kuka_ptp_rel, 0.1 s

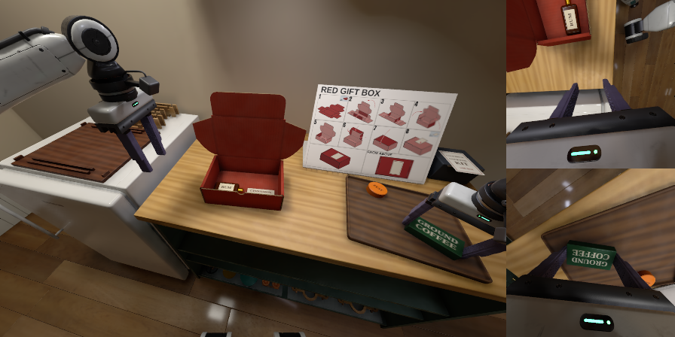R joints 83 95 -90 119 -102 81 -106, 353 -478 23, 11 -13 -98, 74 67 0, 108. L joints 96 46 -79 87 94 -106 125, 504 270 162, 0 0 -100, -99 12 0, 60. Torso joints 284. Base. Head 0 43. Camera 152 0 458, 73 0 -69, 0 -100 0

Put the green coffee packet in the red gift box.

R: PTP_REL {A1 0.56, A2 0.16, A3 0.95, A4 0.18, A5 0.72, A6 1.29, A7 -0.26}
R: GRIP(102.4)
